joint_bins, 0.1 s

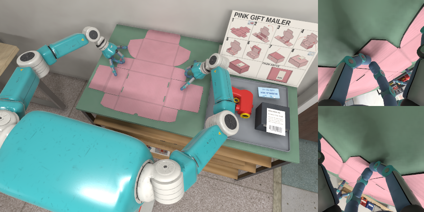R joints 60 41 -39 56 -85 78 23, 611 -237 834, 9 59 -81, -99 14 -1, 126, tips 0 -94 110, 5 0 124, 0 92 111, -5 0 122. L joints 72 38 -64 60 -71 65 29, 597 125 838, 3 -58 -81, 100 5 1, 126, tips 0 95 109, 9 0 123, 0 -92 111, -4 0 121. Torso joints 378. Base. Camera -16 -289 1723, 42 15 -90, 29 -96 -2

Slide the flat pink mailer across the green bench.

128 128 128 128 128 128 128 255 128 128 128 131 128 128 128 128 128 128 128 128 128 128 128 128 128 128 128 255 128 128 128 128 128 128 128 128 128 128 128 128 128 128 128 128
